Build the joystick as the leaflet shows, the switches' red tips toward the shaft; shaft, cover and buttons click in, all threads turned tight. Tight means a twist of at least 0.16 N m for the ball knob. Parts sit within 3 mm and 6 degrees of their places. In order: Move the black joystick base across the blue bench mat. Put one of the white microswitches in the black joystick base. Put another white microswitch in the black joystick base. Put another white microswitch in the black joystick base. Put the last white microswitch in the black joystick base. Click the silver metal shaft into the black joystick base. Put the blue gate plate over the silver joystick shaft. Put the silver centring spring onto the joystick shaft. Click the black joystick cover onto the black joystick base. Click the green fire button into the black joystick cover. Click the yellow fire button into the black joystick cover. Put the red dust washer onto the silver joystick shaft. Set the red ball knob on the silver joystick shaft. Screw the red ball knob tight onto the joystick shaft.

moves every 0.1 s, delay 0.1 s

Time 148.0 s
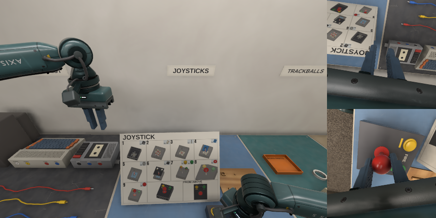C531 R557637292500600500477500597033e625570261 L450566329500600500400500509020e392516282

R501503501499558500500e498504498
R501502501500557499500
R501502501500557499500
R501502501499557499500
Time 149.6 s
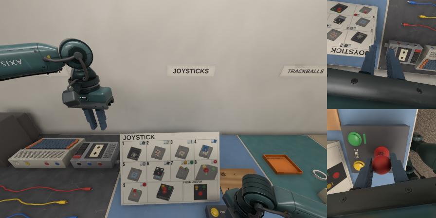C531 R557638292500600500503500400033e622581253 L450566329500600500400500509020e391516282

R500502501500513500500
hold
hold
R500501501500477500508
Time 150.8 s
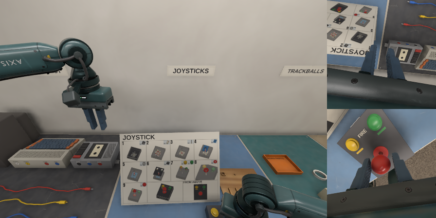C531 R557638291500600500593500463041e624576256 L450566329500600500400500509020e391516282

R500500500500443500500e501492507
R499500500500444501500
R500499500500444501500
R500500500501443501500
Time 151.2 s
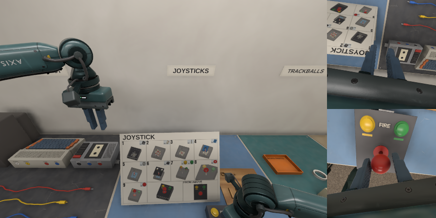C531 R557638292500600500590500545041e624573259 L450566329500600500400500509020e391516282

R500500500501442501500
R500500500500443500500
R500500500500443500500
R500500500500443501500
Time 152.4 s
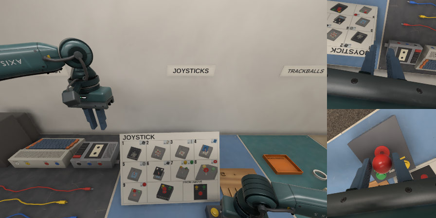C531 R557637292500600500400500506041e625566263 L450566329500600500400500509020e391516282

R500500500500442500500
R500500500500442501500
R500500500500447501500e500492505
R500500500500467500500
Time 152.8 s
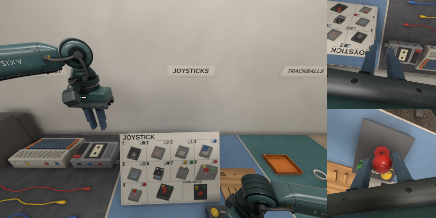C531 R557638292500600500428500430041e625563265 L450566329500600500400500509020e391516282

R500499500500487500500
hold
hold
R500501500500524500490
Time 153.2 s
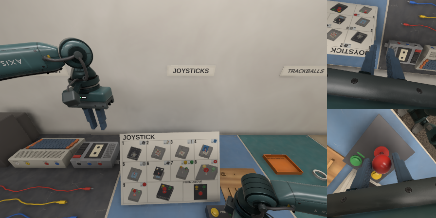C531 R557637291500600499444500417041e625563265 L450566329500600500400500508020e391516282

R500501500500547499500
R500501500500557499500
R500501501500557499500
R500501501500557499500
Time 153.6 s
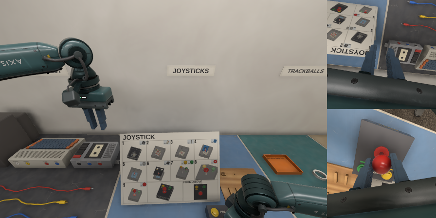C531 R557637291500600500405500467034e625565264 L450566329500600500400500509020e391516282

R500502501500557499497
R500502501500557499500
R500502501500557499500
R500502501499557499500e499504499
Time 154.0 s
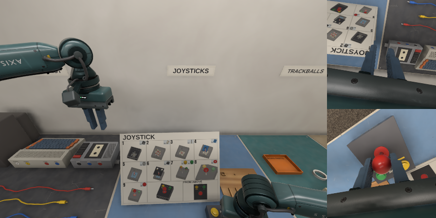C531 R557638291499600500408499539033e625567263 L450566329500600500400500509020e391516282

R501502502499557499500
R501502502499558499500
R501502502500557499500
R501502501500557499500
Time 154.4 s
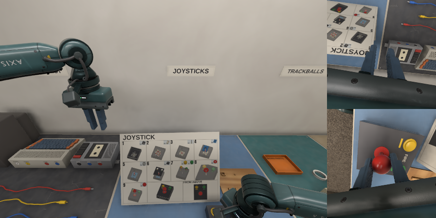C531 R557638292499600500467500594033e625569262 L450566329500600500400500509020e392516282

R502502501499557499500
R502502501499558500500
R502502501500557499500
R502502501500557499500e499505498
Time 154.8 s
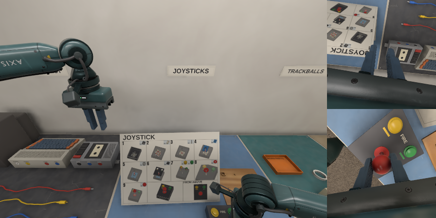C531 R557638292499600501548500588033e625572259 L450566329500600500400500509020e392516282

R502502501499557499500
R502502500499557499500
R502502500500557499500
R502502500500558499500
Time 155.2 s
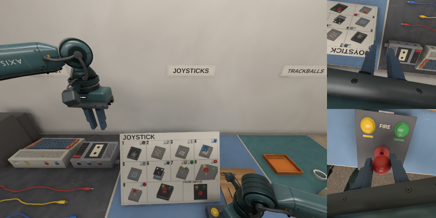C531 R557638292500600501599500513033e624575258 L450566329500600500400500508020e392516282

R502502500499557499500
R501502500499557499500
R501502499500558499500e498506496
R501502499500557499500
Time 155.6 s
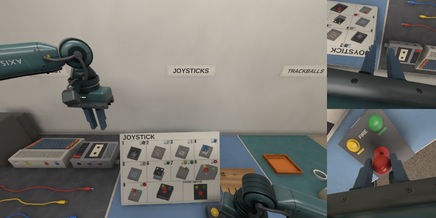C531 R557638292500600500582500443033e623578256 L450566329500600500400500508020e392516282

R501502499499557500500
R500502499499557500500
R500502499499553499500
R500502500499534499500
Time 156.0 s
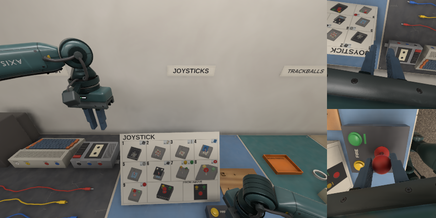C531 R558638292500600501503501400033e622582253 L450566329500600500400500509020e391516282

R500502500499513500500
hold
hold
R500501500500476500508
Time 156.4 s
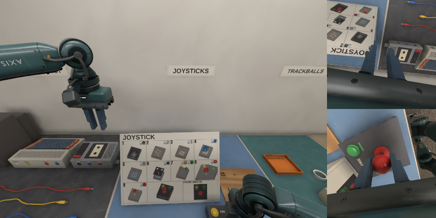C531 R558638292500600500482501402033e622582252 L450566329500600500400500509020e391516282

R500501500500453500500
R499500500500443500500
R499499500500443500500
R500499500500443500500e503489507
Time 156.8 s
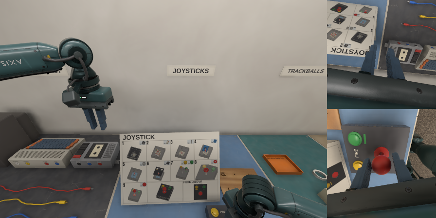C531 R557638291501600501545500411041e623580255 L450566329500600500400500508020e391516282

R500500500500443500500
R500500500500443501500
R499500499500443501500
R500500500500443500500
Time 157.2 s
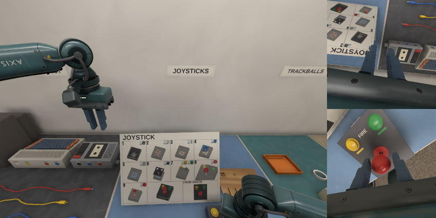C531 R557638292500600501596500473041e624576257 L450566329500600500400500509020e391516282

R500500500500443500500
R500500500500443500500
R500500500500443501500
R500500500500443501500
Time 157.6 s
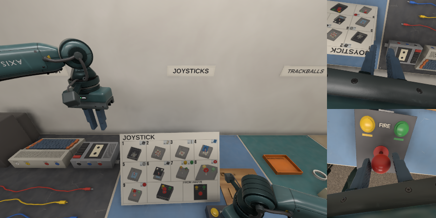C531 R557638292501600501590499544041e624574258 L450566329500600500400500509020e391516282

R500500500501443501500e502491505
R500500500501443501500
R500499500500443500500
R500500500500443500500
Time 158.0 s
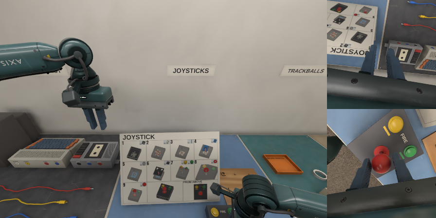C531 R557638292500600501527499596041e625570260 L450566329500600500400500508020e391516282

R500500500500443501500
R500500499500443501500
R500500500501443500500
R500500500501443500500
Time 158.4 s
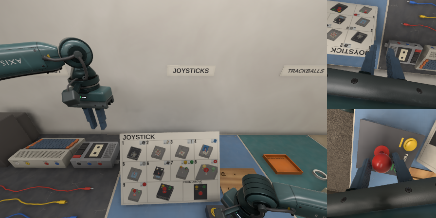C531 R557638291499600500438500578041e625568262 L450566329500600500400500508020e391516282

R500500500500443500500
R500500500500443500500e501492505
R500500500500443501500
R500499500500442501500
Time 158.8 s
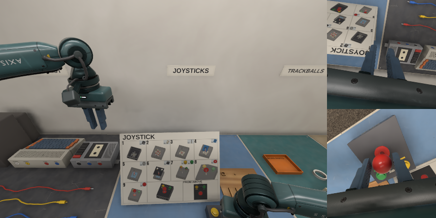C531 R557638291500600500400500507041e625565264 L450566329500600500400500509020e391516282

R500500500500443500500
R500500500500443500500
R500500500500447500500
R500500500500466500500
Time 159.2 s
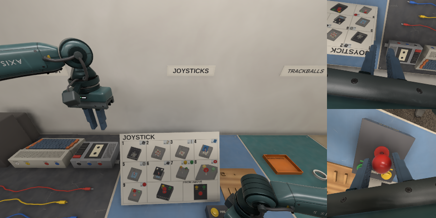C531 R557638292500600500421500438041e625564265 L450566329500600500400500509020e391516282

R500500500500487500500
hold
hold
R500500500500524500489
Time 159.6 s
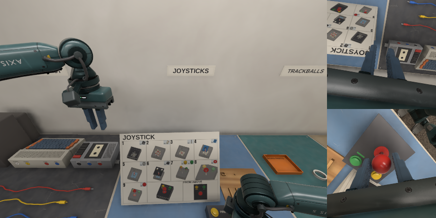C531 R557638292501600500444500417041e625564265 L450566329500600500400500509020e391516282

R500500500500547500500
R500501500500557500500
R500501500500558500500e500503497
R500501501499558499500
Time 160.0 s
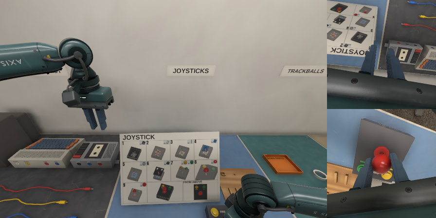C531 R557638292500600500405500468034e625565264 L450566329500600500400500508020e391516282

R500502501499558499500
R500502501500558500500
R500502501500558499500
R501502501499558499500
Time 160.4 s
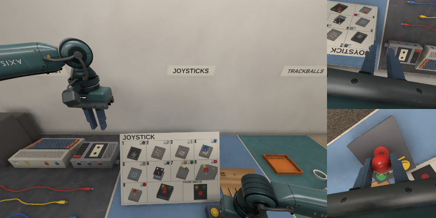C531 R557638292499600500408499540034e625567263 L450566329500600500400500508020e391516282

R501502501499558499500
R501502501500558499500
R501502501500558499500e500503498
R501502501499558499500
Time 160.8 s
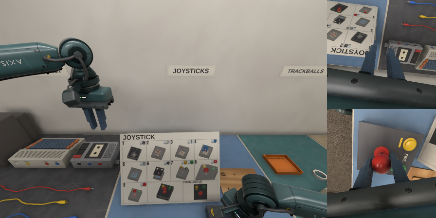C531 R557638292499600501480499598034e625570261 L450566329500600500400500509020e392516282

R502502501499558500500
R502502501499558500500
R502502501499558499500
R502502501499558499500
